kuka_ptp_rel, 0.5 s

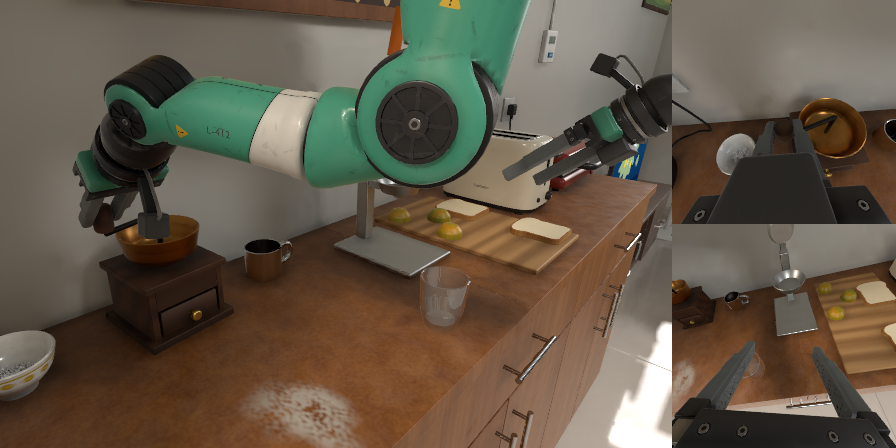R joints -15 -52 135 0 -33 -162, 192 -148 227, 74 20 -64, 6 -97 -23, 80. L joints 35 2 95 21 -51 -28, 415 407 201, 75 18 -63, 23 -97 0, 24. Torso joints 503. Base. Camera -183 450 398, 77 -52 -37, -55 -83 1

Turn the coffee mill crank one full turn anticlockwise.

R: PTP_REL {A1 -1.15, A2 0.08, A3 -0.01, A4 -1.59, A5 -0.01, A6 2.09}
L: PTP_REL {A1 -12.39, A2 -10.94, A3 11.23, A4 -11.75, A5 3.08, A6 15.55}
L: GRIP(22.3)
